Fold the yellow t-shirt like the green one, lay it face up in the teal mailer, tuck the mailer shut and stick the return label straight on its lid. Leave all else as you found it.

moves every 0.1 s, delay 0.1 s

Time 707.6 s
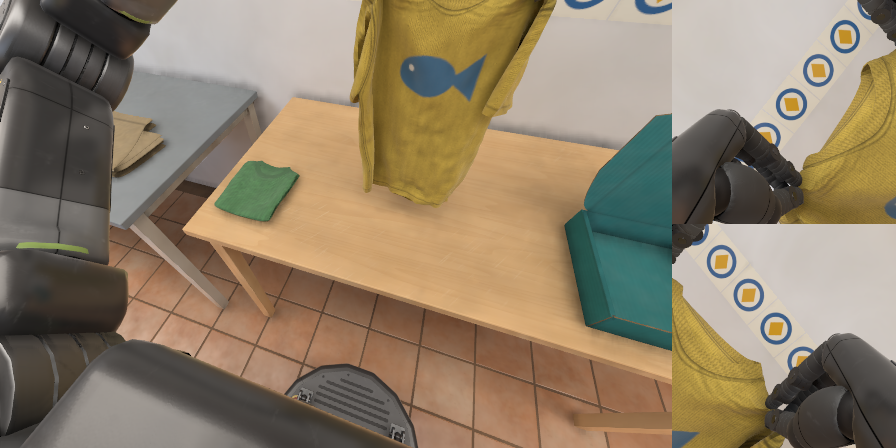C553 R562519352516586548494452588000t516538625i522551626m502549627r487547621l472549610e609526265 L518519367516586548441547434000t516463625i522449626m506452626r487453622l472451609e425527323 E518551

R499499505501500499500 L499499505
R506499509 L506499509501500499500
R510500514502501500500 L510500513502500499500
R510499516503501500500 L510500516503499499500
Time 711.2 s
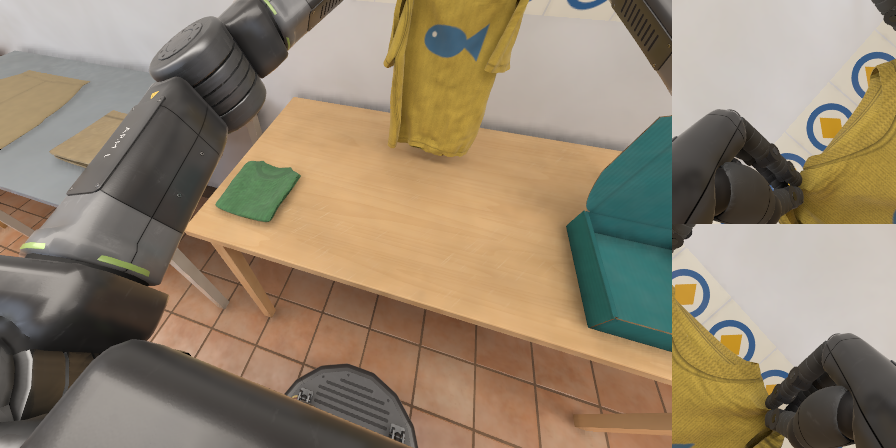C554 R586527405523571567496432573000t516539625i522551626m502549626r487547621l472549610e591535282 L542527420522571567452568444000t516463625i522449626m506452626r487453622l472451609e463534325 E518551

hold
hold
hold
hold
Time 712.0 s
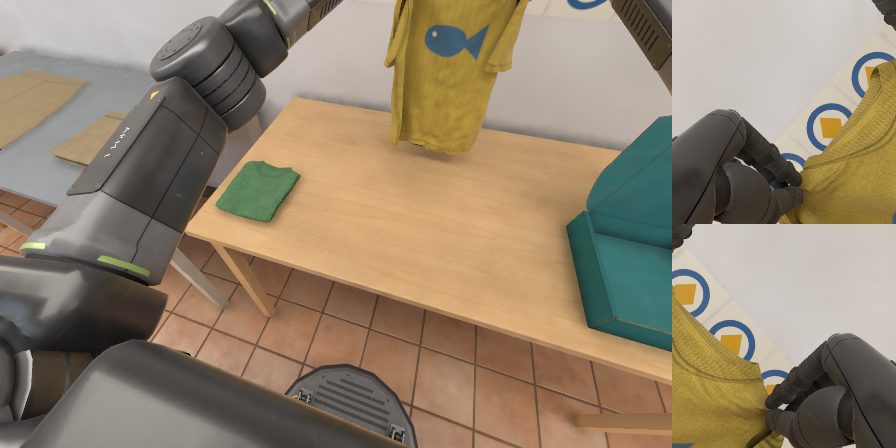C554 R586527405523571567496432573000t516539625i522551626m502549626r487547621l472549610e591535282 L542527420522571567452568444000t516463625i522449626m506452626r487453622l472451609e463534325 E518551

hold
hold
hold
hold
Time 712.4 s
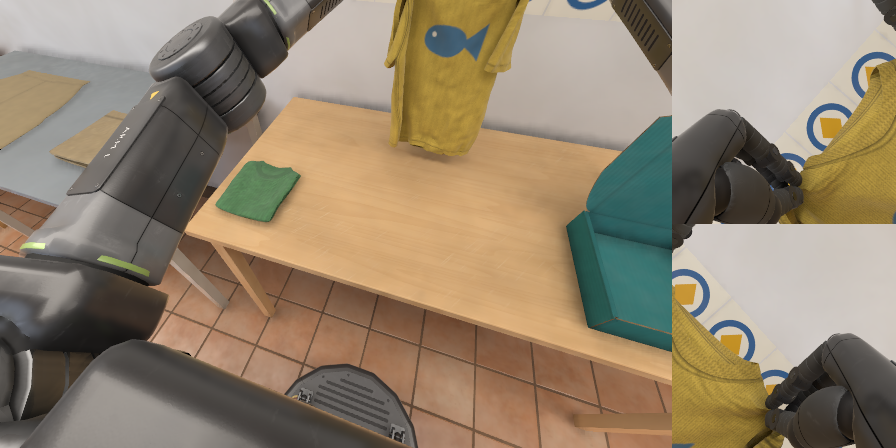C554 R586527405523571567496432573000t516539625i522551626m502549626r487547621l472549610e591535282 L542527420522571567452568444000t516463625i522449626m506452626r487453622l472451609e463534325 E518551

hold
hold
hold
hold
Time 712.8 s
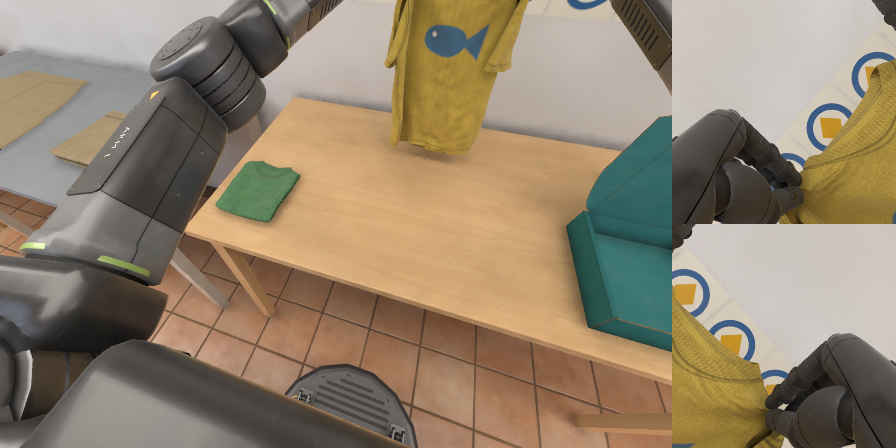C554 R586527405523571567496432573000t516539625i522551626m502549626r487547621l472549610e591535282 L542527420522571567452568444000t516463625i522449626m506452626r487453622l472451609e463534325 E518551

hold
R499502498 L499502498
R498506497 L498506498
R498509497 L497509498
R497509497 L497509498
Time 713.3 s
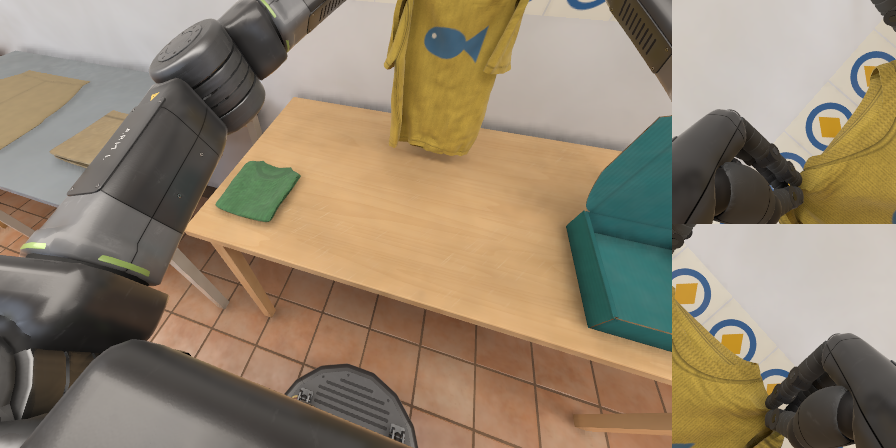C554 R586528405523571567496432573000t516539625i522551626m502549626r487547621l472549610e591536282 L542528420522571567452568445000t516463625i522449626m506452626r487453622l472451609e462535326 E518551

R497508497 L497508497
R498508496 L497509496500500499500
R498509495 L497509495
R497508495 L497509495
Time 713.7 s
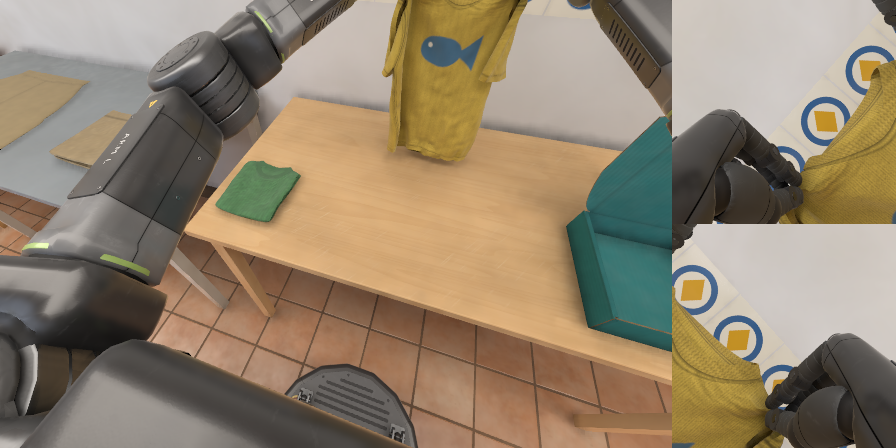C554 R585533404523571567496432573000t516539625i522551626m502549626r487547621l472549610e594540281 L541533419523571567452568444000t516463625i522449626m506452626r487453622l472451609e459539327 E518551

R497507494 L497507494
R498507493499500500500 L497508493499501500500
R497506492 L497506492
R496505490 L496506491e492502502
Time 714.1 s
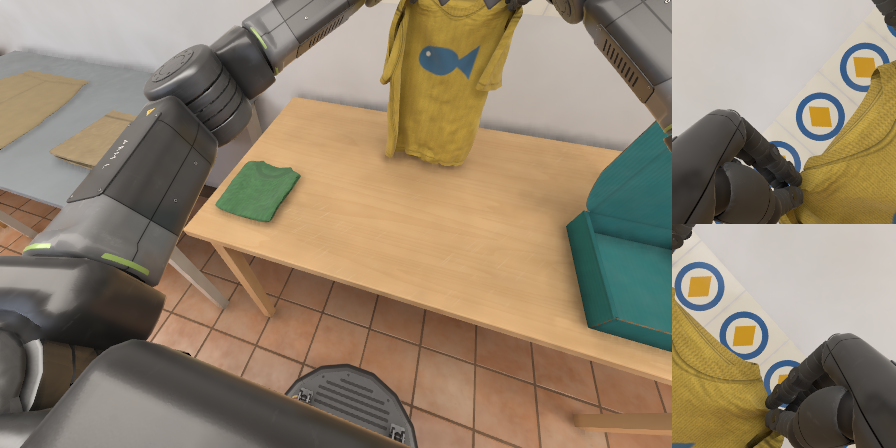C554 R584537402523571567496432574000t516539625i522551626m502549626r487547621l472549610e596542280 L540536417523571567452568444000t516463625i522449626m506452626r487453622l472451609e455542327 E518551

R496505488499500500500e509502494 L496505489499500501500
R497505486 L495505487
R495504486499499500500 L496504485
R495506485 L495505485499500501500
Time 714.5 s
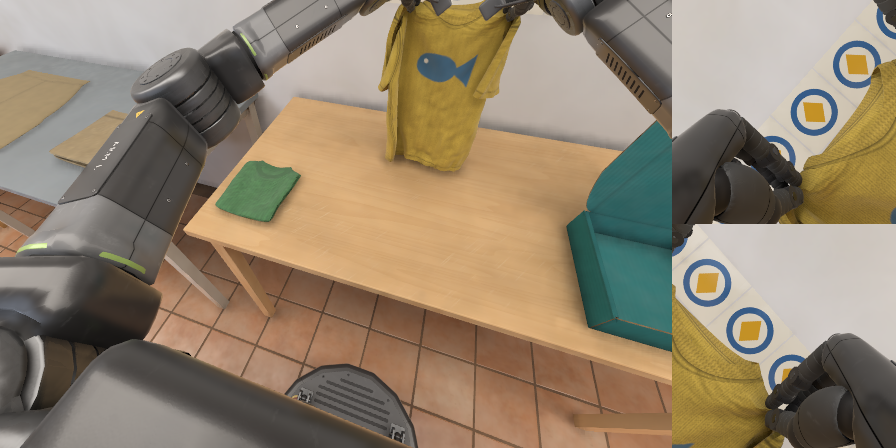C554 R582539398523572566496433574000t516539625i522551626m502549626r487547621l472549610e601544277 L539539413523572566451567444000t516463625i522449626m506452626r487453622l472451609e450544328 E518551

R495505484499499500500 L495505484499501501500
R496504484 L495505484
R495505484499500500500 L495505484
R495506484498500500500 L494506485499500501500
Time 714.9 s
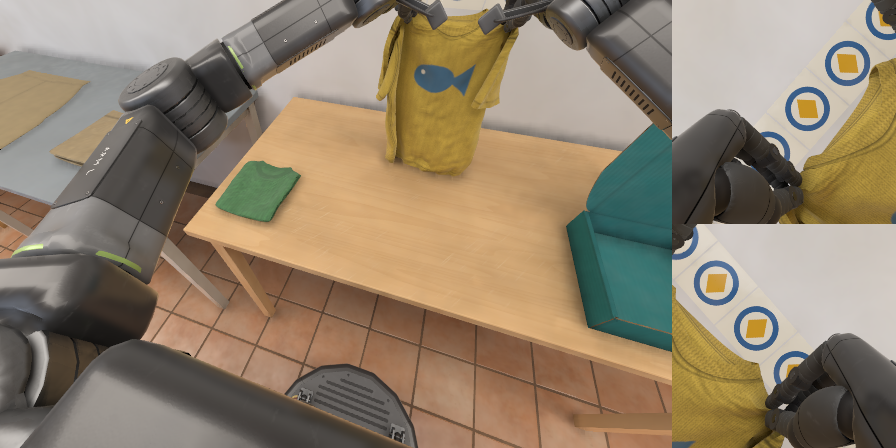C554 R580542392522572565495434575000t516539625i522551626m502549626r487547621l472549610e605546274 L537542407523572565451566444000t516463625i522449626m506452626r487453622l472451609e445546328 E518551

R495507486 L495507485
R495507487 L495508486499500501500
R495509487499500500500 L496509487
R496509486 L495509487499500501500
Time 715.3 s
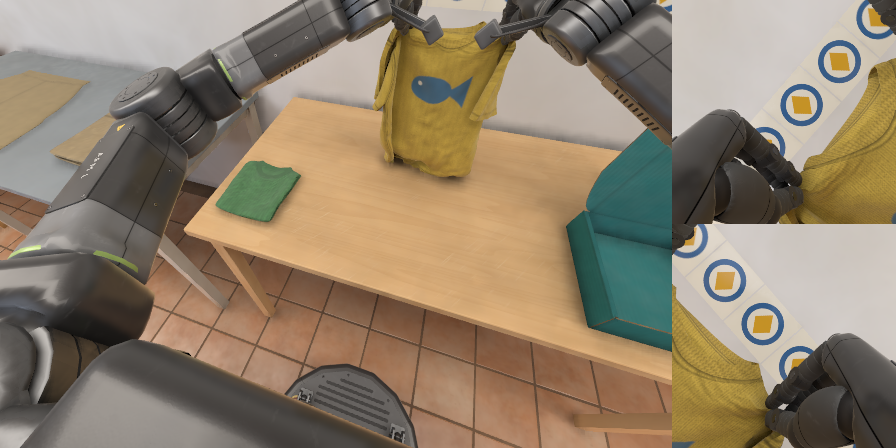C554 R578545386522573564495435576000t516539625i522551626m502549626r487547621l472549610e608549271 L535545401522573564450565443000t516463625i522449626m506452626r487453622l472451609e441549328 E518551

R496510487499499500500 L496509487499501501500
R496510487498499500500e507504493 L496510487
R496511487e506503494 L496511487499500500500
R495511487499500500500e506504494 L496511487498500500500
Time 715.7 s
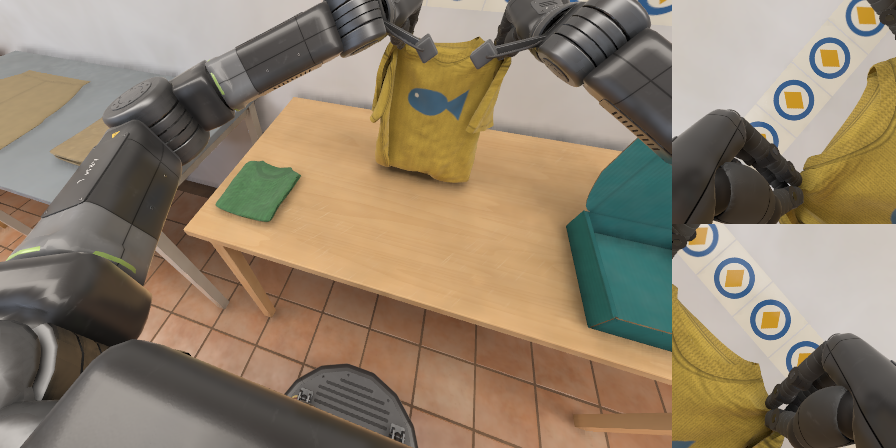C554 R577550381521575563494437577000t516539625i522551626m502549626r487547621l472549610e611551269 L533550396522574563449564443000t516463625i522449626m506452626r487453622l472451609e437552327 E518551

R496511487499500501500 L495511487e492503499
R496511487 L495512487499500501500
R496511488499500500500 L496511487
R496512488 L496512488499501501500
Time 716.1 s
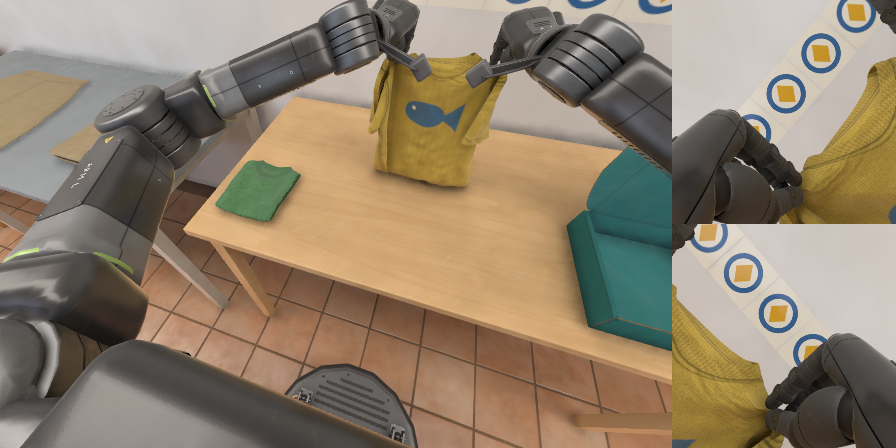C554 R575555376521576562495437578000t516539625i522551626m502549626r487547621l472549610e614553266 L531555391521575562449563441000t516463625i522449626m506452626r487453622l472451609e433553327 E518551

R496512488498499500500 L496511488
R495511487 L496511487499500501500
R496511487 L496511487498500501500
R496511487499500500500 L496511488
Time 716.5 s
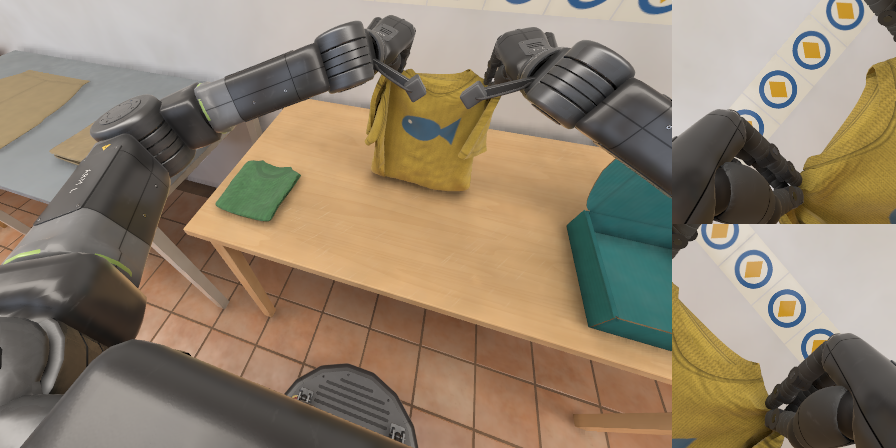C554 R573560371520577561494439579000t516539625i522551626m502549626r487547621l472549610e616556263 L530560386521577561447561441000t516463625i522449626m506452626r487453622l472451609e431556326 E518551

R496510488498500500500 L496511488499500501500
R496510488498500500500 L496511488499500501500
R496510488498500500500 L496510488498501501500
R496511488498499500500 L496510488
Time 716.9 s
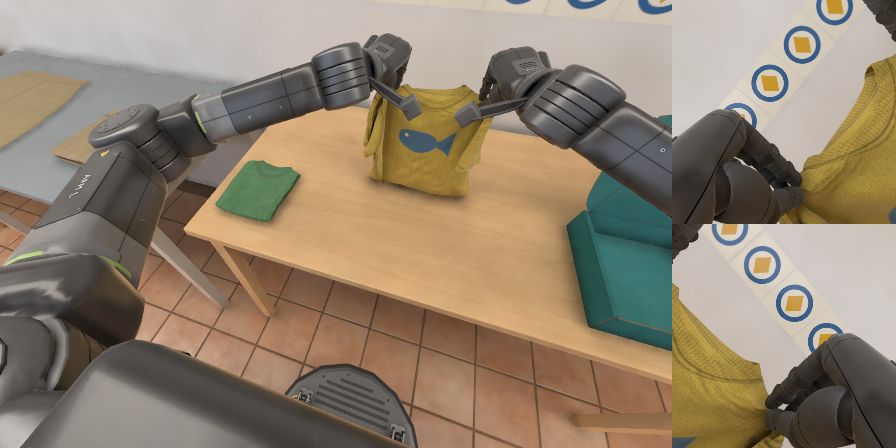C554 R572565367520578559494441580000t516539625i522551626m502549626r487547621l472549610e617559262 L528565382520578559447560440000t516463625i522449626m506452626r487453622l472451609e428559325 E518551

R496511489498499501500 L495510488498500501500
R497511489 L496511488
R497509489499500500500 L496510489499500501500e495502498
R497510489498500500500 L496510489499501501500
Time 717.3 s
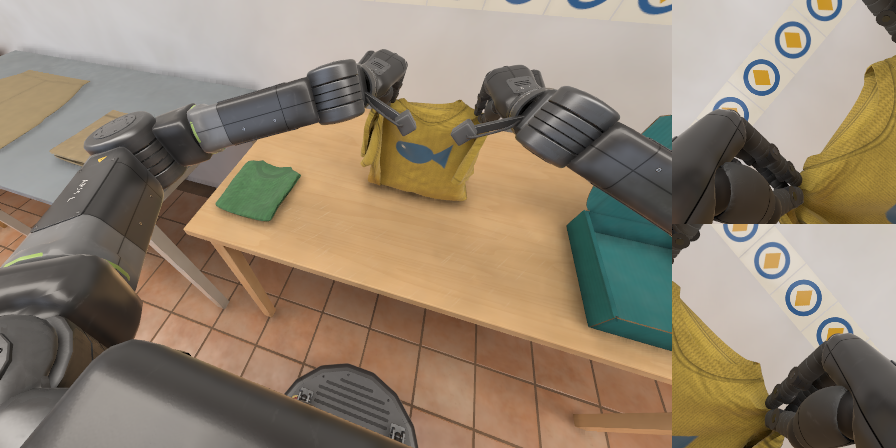C554 R570570362519579558494442581000t516539625i522551626m502549626r487547621l472549610e618561259 L527570377520579557446558439000t516463625i522449626m506452626r487453622l472451609e426561324 E518551

R496509489 L496509489499501501500
R496510489498500500500e503501496 L497511489498500501500
R496509489 L497509490
R497508490499499500500 L497509491499500500500
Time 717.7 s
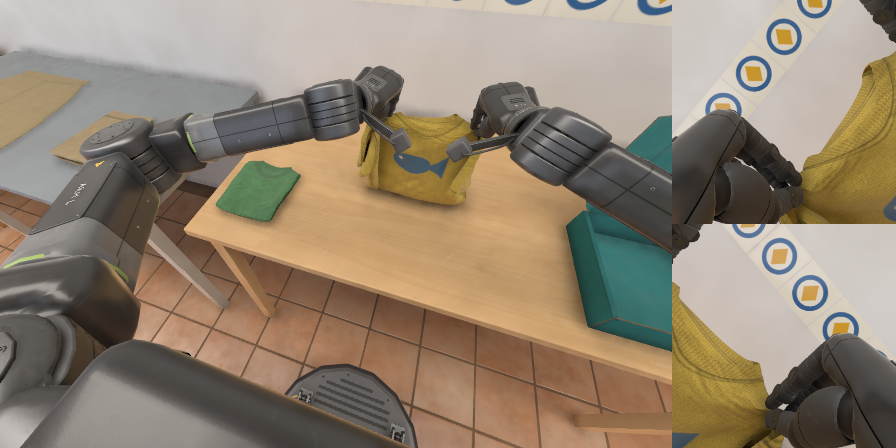C554 R569575358519581556494444583000t516539625i522551626m502549626r487547621l472549610e619562258 L525575373519581556445556438000t516463625i522449626m506452626r487453622l472451609e424562324 E518551

R497509490498499500500 L496509490499501501500
R498509491 L496508491
R497508491499500500500 L497508491499500501500
R497508491499500500500 L497508491498500500500
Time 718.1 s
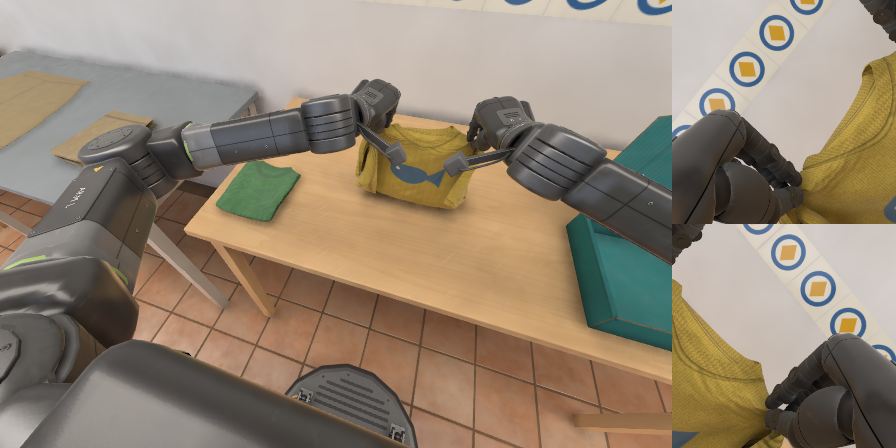C554 R568579355518582554493446584000t516539625i522551626m502549626r487547621l472549610e620564256 L524579369519582555444554438000t516463625i522449626m506452626r487453622l472451609e422565323 E518551

R497507491 L497508491
R497507492499500501500 L498507492499500500500
R498507493499500500500 L498507492499500501500
R498506493499500500500 L497506493
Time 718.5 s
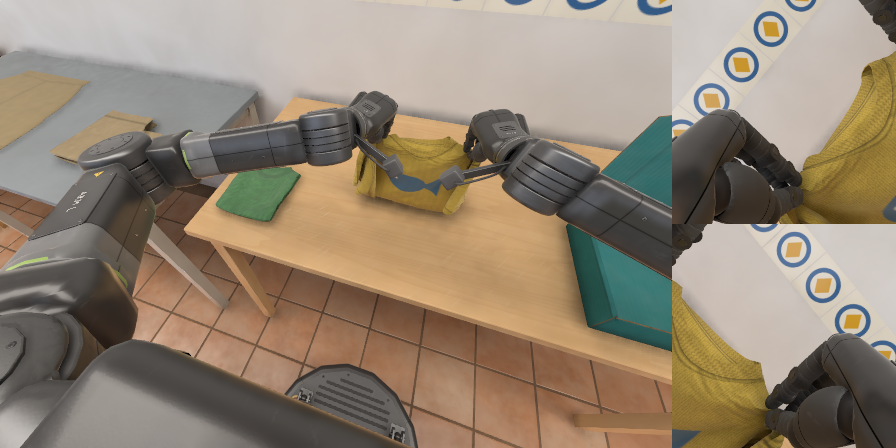C554 R566583351518583553494447585000t516539625i522551626m502549626r487547621l472549610e621566255 L523583366518583553444553437000t516463625i522449626m506452626r487453622l472451609e421566322 E518551

R498506493499500500500 L497506493
R498506493 L498505493499501501500
R498505494499499500500 L498505494
R498504494 L498504495e498500499
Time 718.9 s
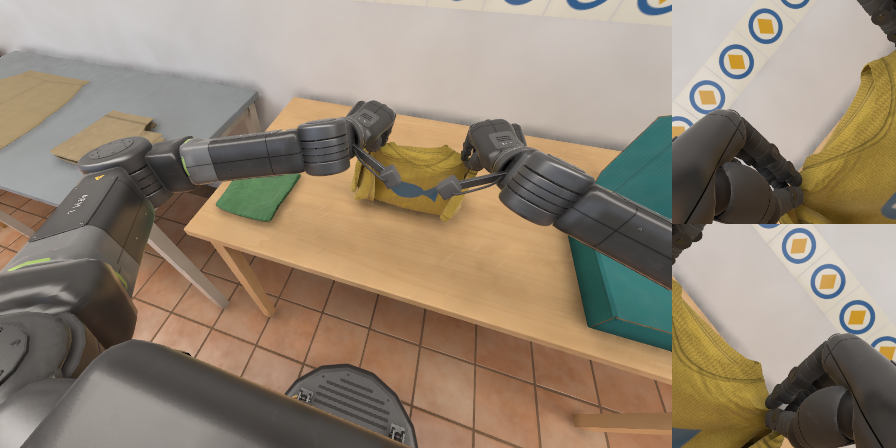C554 R566586349518583552493448585000t516539625i522551626m502548626r487547621l472549610e621568254 L522586364518584552442551437000t516463625i522449626m506452626r487453622l472451609e420568321 E518551

L499503496e499498500
hold
hold
R500499499
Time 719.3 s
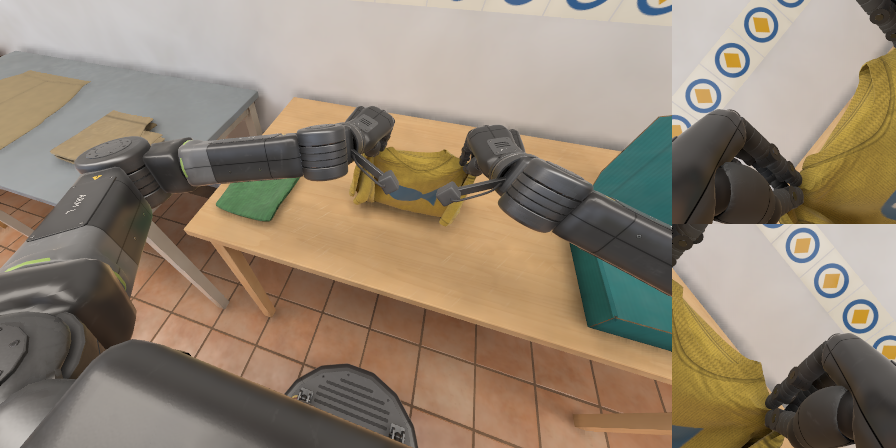C554 R565587348517584552493449586000t516539625i522551626m502548626r487547621l472549610e621568253 L522587363518584552442551437000t516463625i522449626m506452626r487453622l472451609e420567321 E518551

hold
hold
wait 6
R499501497499500500500 L499501497
R498504495 L498504495499500500500
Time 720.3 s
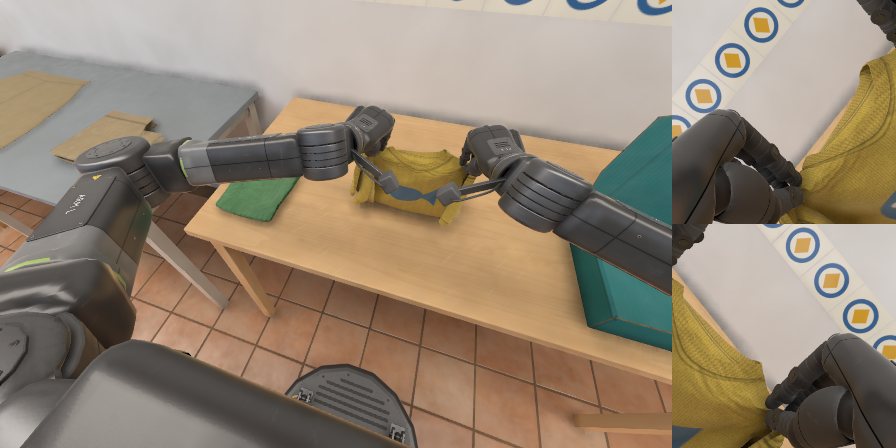C554 R565587348517584551493449586000t516539625i522551626m502548626r487547621l472549610e621568253 L522587362518584552442551437000t516463625i522449626m506452626r487453622l472451609e420567321 E518551

R498506494499500500500 L497506494499500501500
R498507494499500500500 L497506494499500501500
R498507493499499500500 L497507493499500501500
R498507492498499500500 L498508493498501501500
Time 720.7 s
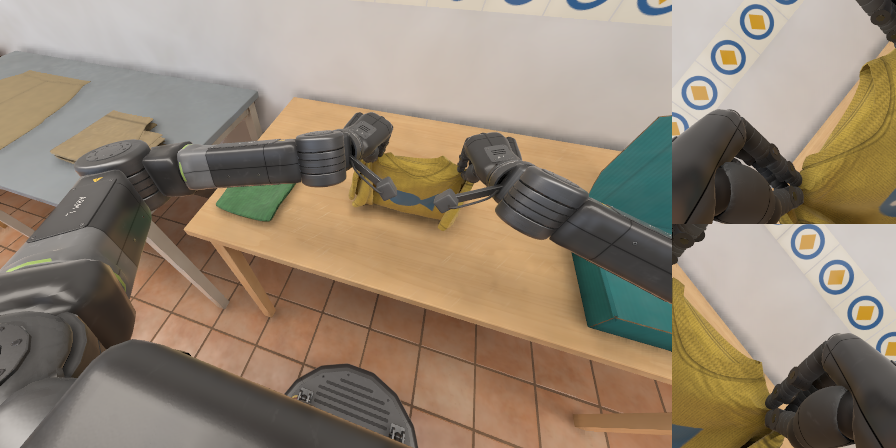C554 R564590345517585550492450587000t516539625i522551626m502548626r487547621l472549610e621570252 L521590360517585550442550436000t516463625i522449626m506452626r487453622l472451609e419569320 E518551

R497508492 L498508492
R497509492498500500500e501500498 L497508492499501501500
R497509492498500500500 L496509492499500501500
R498508491498499500500 L497509491498500501500
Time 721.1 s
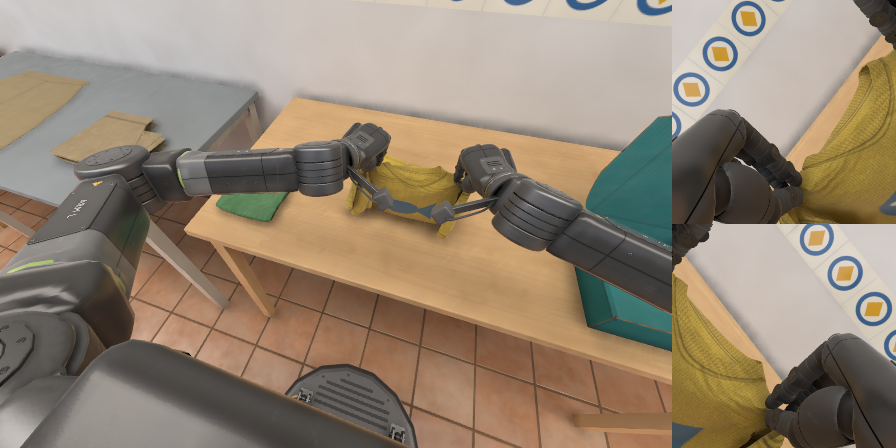C553 R563594342517586548492453588000t516540625i522552626m502547626r487547621l472549610e622570251 L520594357516586548440548435000t516463625i522449626m506452626r487453622l472451609e418570320 E518551

R497511490498499501500 L497510490498501501500
R497510490498499501500 L497510490498501501500
R497510490498499500500 L496511490498501501500
R497511490498499500500 L496511490498501501500
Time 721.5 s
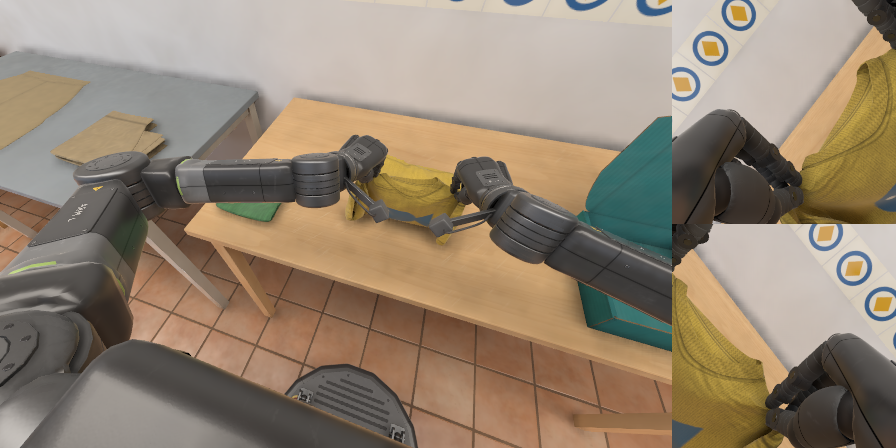C553 R562599339515588545491455589000t516540625i522552626m502547626r487547621l472549610e622572249 L518599353516588545439545435000t516463625i522449626m506452626r487453622l472451609e416572318 E518551

R496511490498499500500 L496510490498501501500
R496511489498500500500 L496511489
R497511489498500500500 L496511489498500502500
R496512489498499500500 L496512489498501502500
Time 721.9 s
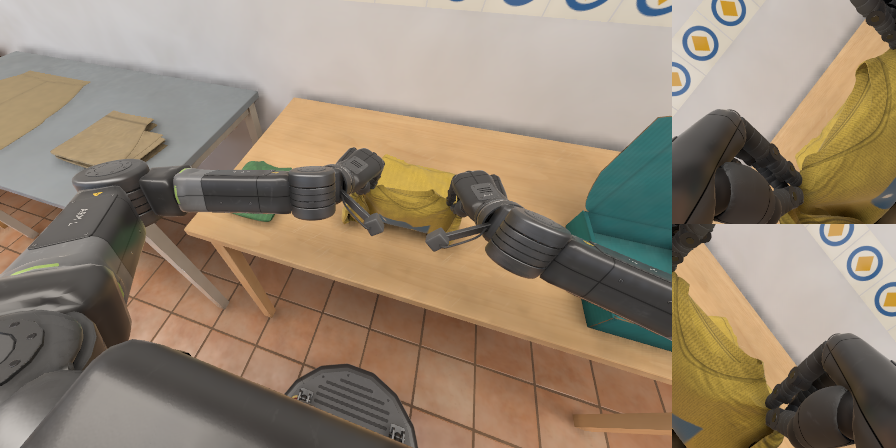C553 R561604334515589543491458590000t516540625i522552626m502547626r487547621l472549610e622575248 L517604349515589543438542434000t516463625i522449626m506452626r487453622l472451609e415574317 E518551

R496512489497499500500 L497512489498501501500
R496512488497499500500 L496512488498501501500e497502498
R497511488498499501500 L496511489498501501500
R497511489498499501500e502502496 L496511489498501501500
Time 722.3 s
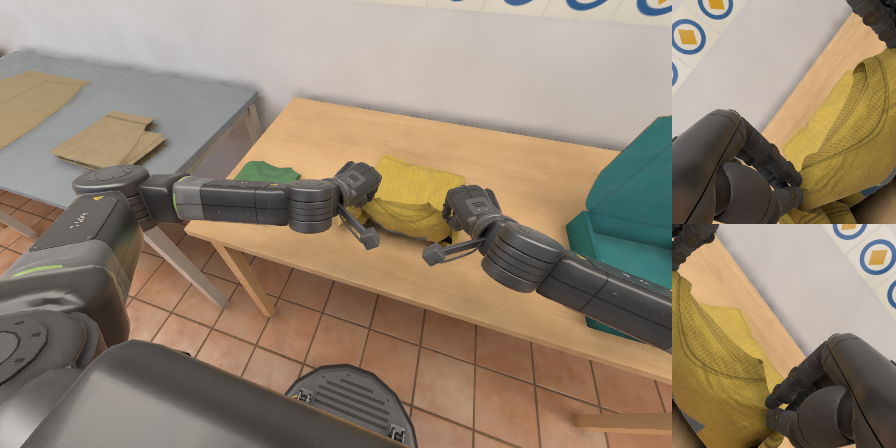C554 R559610330514591540489461592000t516540625i522552626m502547626r487547621l472549610e623577245 L515609345514591540436539434000t516463625i522449626m506452626r487453622l472451609e413576316 E518551

R496511489497499500500e501501497 L496511488498501502500
R496511489497499500500e500502497 L496512488497501502500
R496511488497499501500e500504496 L496511489497500501500
R496512488496500501500e500504497 L496512489497500501500
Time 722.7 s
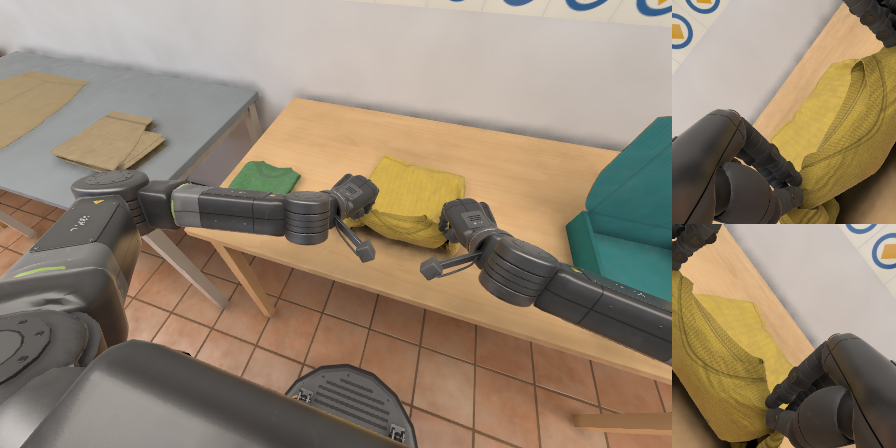C553 R558615325512592536488465593000t516540625i522552626m502547626r487547621l472549610e623578244 L514615340512592536434535433000t516463625i522449626m506452626r487453622l472451609e412577315 E518551

R496511489496500501500e500504497 L496511489497501502500
R496511489497499501500e500503497 L496510489496501502500
R497511489497499501500 L496510489496501501500
R497510489496500501500 L497510489497500501500
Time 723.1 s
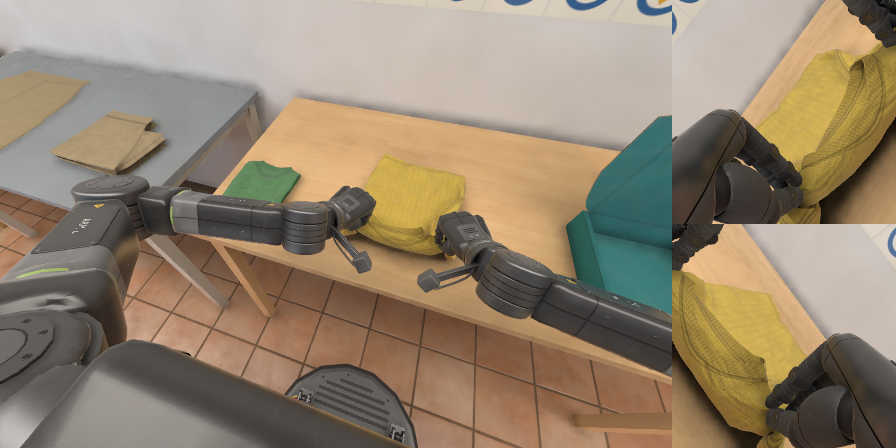C554 R556620321511594532488469594000t516540625i522552626m502547626r487547621l472549610e623579243 L512619336511594532433530432000t516463625i522449626m506452626r487453622l472451609e411579314 E518551

R497510490496500501500 L497510490497500501500
R497510490497499501500 L497510490497501501500
R497510490497499501500 L496509490497501501500
R497509490497499500500 L497509490497500502500
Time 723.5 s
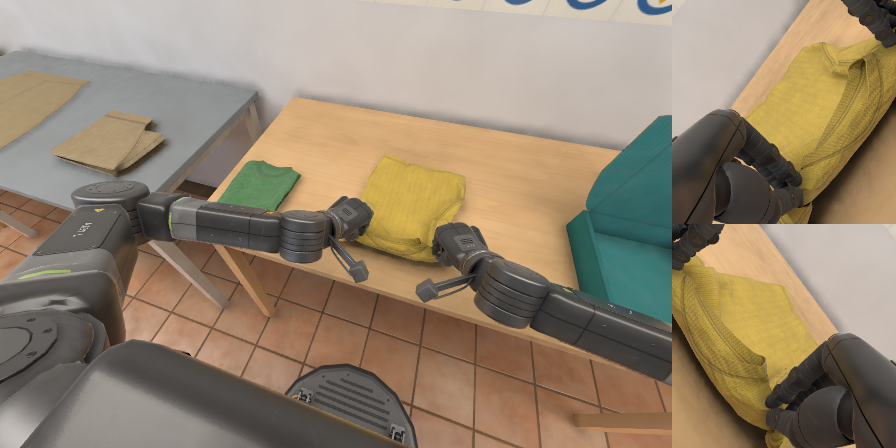C554 R555624317509596527488474596000t516540625i522552626m502547626r487547621l472549610e623581241 L511624331510596528432527432000t516463625i522449626m506452626r487453622l472451609e411580312 E518551

R497508491497500500500 L497509491497500502500
R497508491497500501500 L497508491497501501500
R497508492497500501500 L497507492497501501500
R497507492498499501500 L497507492
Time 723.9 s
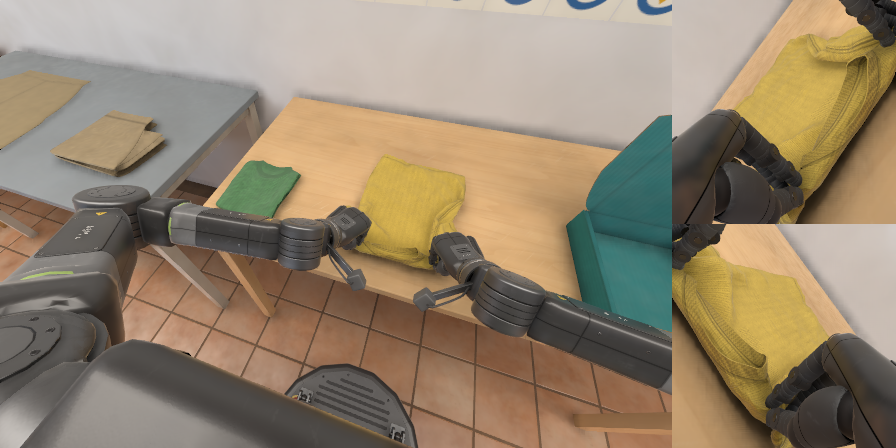C553 R553628313508597523488478597000t516540625i522552626m502547626r487547621l472549610e623582240 L510628328508597523431522431000t516463625i522449626m506452626r487453622l472451609e410582311 E518551

R498506493498499501500 L498506493498500501500
R498506493 L498506493498500501500
R498505493498500500500 L498505494498500501500
R498504494498500500500 L498505494
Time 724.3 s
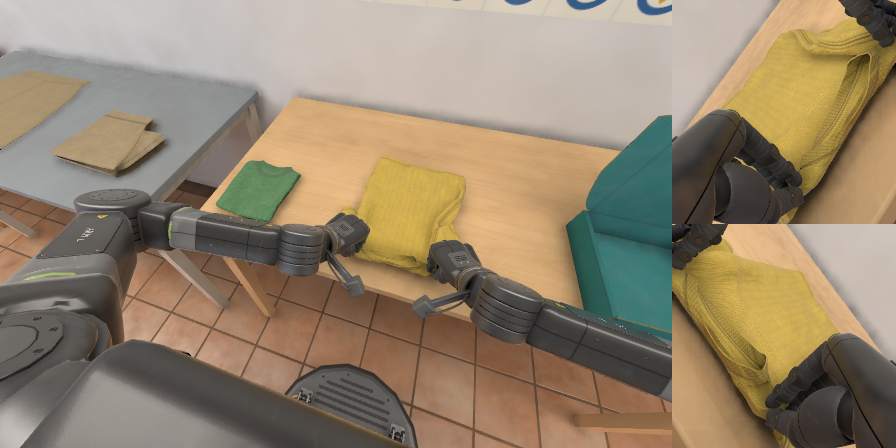C553 R552631310507598521487480597000t516540625i522552626m502547626r487547621l472549610e622583239 L509631325507598521431519431000t516463625i522449626m506452626r487453622l472451609e410583311 E518551

R499503497 L498503497499500500500
hold
L500499500
R500499499
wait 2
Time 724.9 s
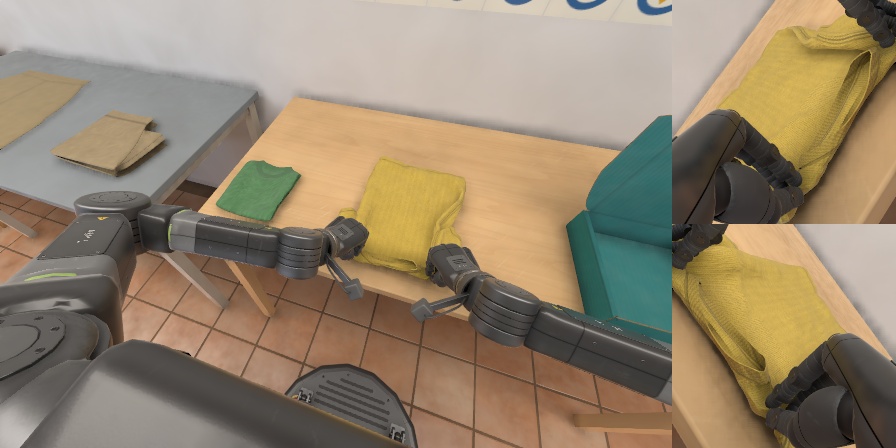C553 R552632309507598520487481597000t516540625i522552626m502547626r487547621l472549610e622584239 L509632324507598520431519430000t516463625i522449626m506452626r487453622l472451609e410583310 E518551

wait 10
R500499500499500500500t503530486i497482492m503492496r500501501l500501500 Lt503469486i498518492m499509495r500499500l500499500
R500499500498500501500t501514493i498498498m502503498r500509501l499507501 L499500499499500501500t501485493i499504498m499497498r499490501l499493501
R500499500498500501500t500491499i499514501m501519500r499518501l498520501 L499500499498500501500t499508499i500488501m499484500r499479501l498482501
R500500499498500501500t499479500i500520499m500520499r500524500l500521500 L500500500497500501500t500519500i501479499m501479500r499477500l500476500e501495503
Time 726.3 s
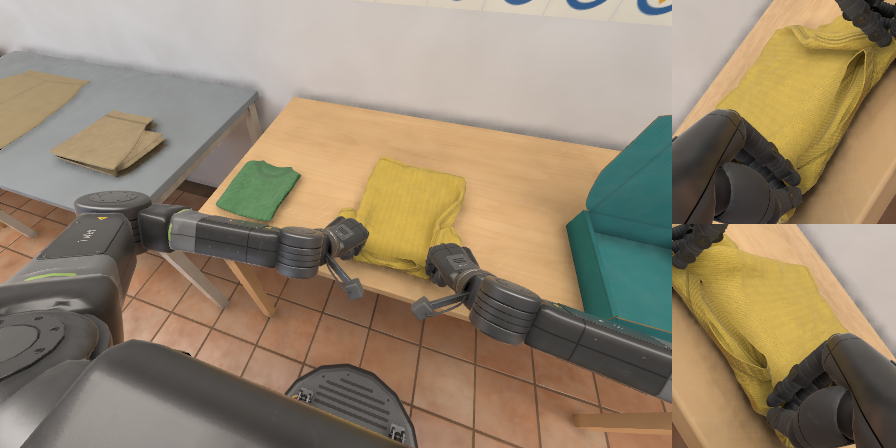C553 R552632309506598517487483598000t516542623i521557627m504555625r487556622l471558611e622583239 L508632324506598518430517430000t515461623i521445626m504446625r486443623l471443610e410583311 E518551

R500500499498500501500t499475502i500519499m500521500l501517499 L500500500497500501500t500523501i500479499m500483500r501486499l502485499e502495503
R499499499498500501500t499486501i500510499m500511500r501510499l502509499 L500499499497500501500t500513501i500487499m500488500r501491499l501492499e502496503
R499499499497501501500l501505499 L500500498t500504500i500496500m500494500l501495499
R499499500497501501500 L500500499498499500500
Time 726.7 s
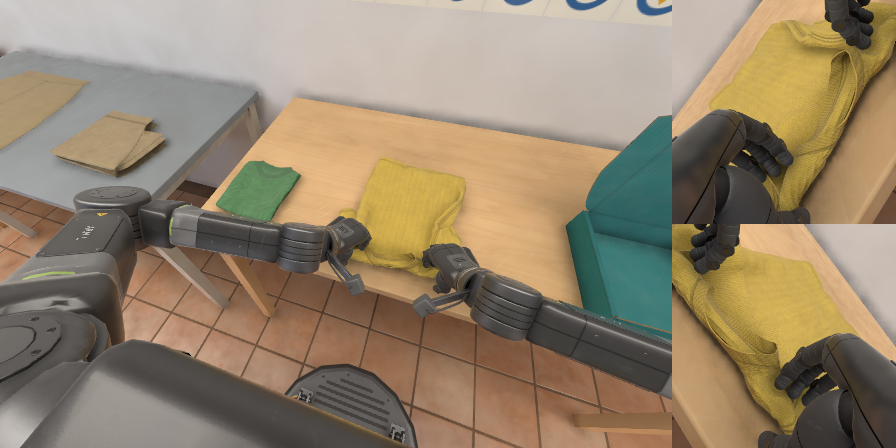C553 R552632309505599514488487598040t515519625i521574626m504574626r487574621l472576609e622583240 L508632324504599514430513430040t515481624i521425625m504427626r487426622l472426609e410582312 E518551

R500500500497500501500 L500500500497499501500t500499500
R500500499498500501500 L500499500497500501500
R500500499498500501500 L500499500498500501500
hold
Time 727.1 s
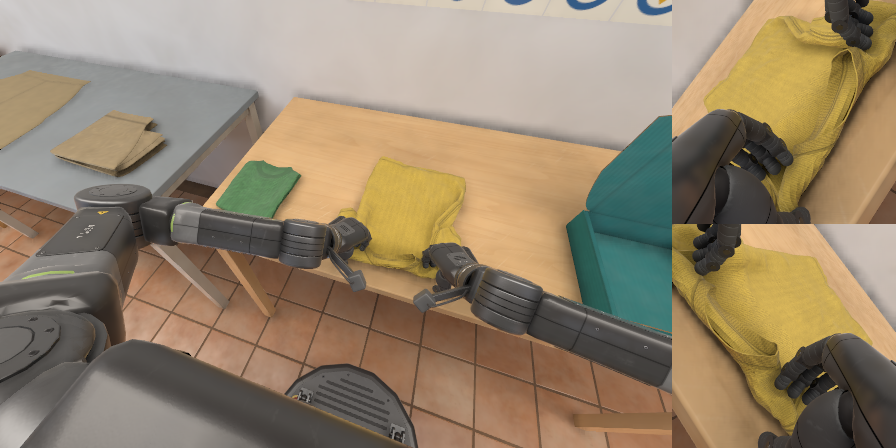C553 R552633309503599510488490599041t515519624i521574626m504574626r487574621l472577609e622582241 L508632324503599511431510429040t515481624i521426626m504426626r487425622l472424609e411581312 E518551

R500499500 L500500499499500500500
hold
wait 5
R500500500
hold
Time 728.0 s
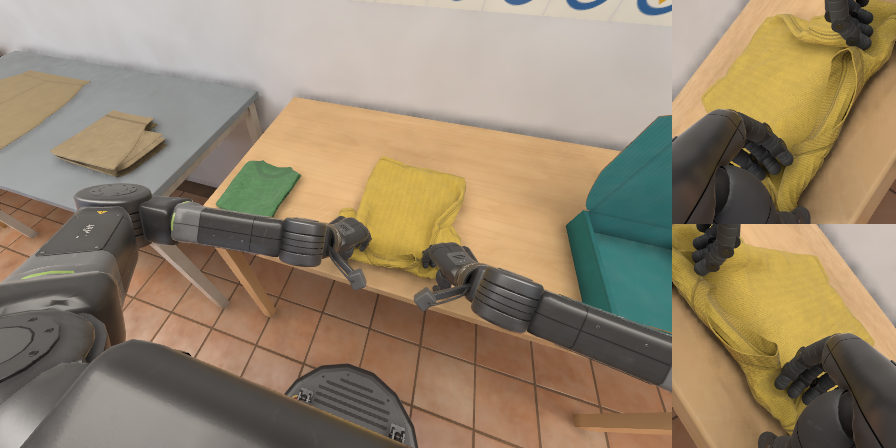C553 R552633309503599510488490599041t515519624i521574626m504574626r487574621l472577609e622582241 L508633324503599510431509429040t515481624i521426626m504426626r487425622l472424609e411581312 E518551

hold
hold
R499499499498501500500 L500499500499500500500
R499500499497501501500 L500500499498499501500
R500500499497501501500 L499501499497499501500
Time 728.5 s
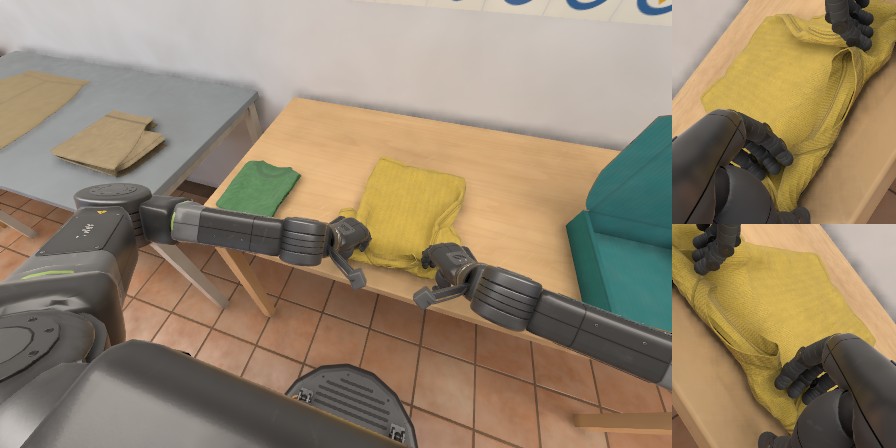C553 R552633309503600508489493599041t515519624i521574626m504574626r487574621l472577609e622582241 L508633324503600508431508428040t515481624i521426626m504426626r487425622l472424609e411581313 E518551

R500500498496501501500 L500501498496499501500
R499500497496501502500e500495504 L499500498495499502500
R498500497495501502500 L499500497495499502500
R499500495495501501500 L498499496495499501500
